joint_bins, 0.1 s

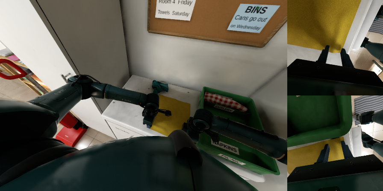R joints 54 40 -87 112 56 -82 -11, 353 -139 22, 1 -1 -100, -100 9 -1, 38. L joints 62 28 -95 104 -118 79 -15, 369 69 22, 0 -1 -100, -100 8 0, 38. Torso joints 506. Base. Camera 103 24 581, 62 20 -75, 31 -95 0

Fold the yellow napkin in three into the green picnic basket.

130 127 129 126 130 127 126 88 130 127 129 126 130 129 126 87 128 128 128 128
